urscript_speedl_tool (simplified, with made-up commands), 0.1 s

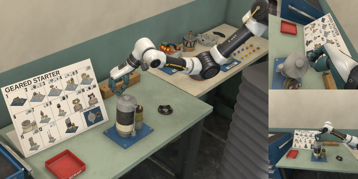R -20 902 1328, 0 100 0, -99 0 -16, 0, tips 12 39 124, 24 53 125, 5 56 125, -10 43 56, -22 42 51. Base. Camera 1107, 3 56 83, 100 -5 0

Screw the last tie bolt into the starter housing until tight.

speedl(in_tool([0.000, 0.000, 0.000, 0.00, 0.00, 0.00]), a=5)
rq_move(255)
set_thumb([0.014, 0.008, -0.006])
set_index([0.000, 0.000, 0.000])
set_middle([0.000, 0.000, 0.000])
set_ring([0.000, 0.000, 0.000])
set_little([0.000, 0.000, 0.000])
set_base([0.000, 0.000, 0.00])
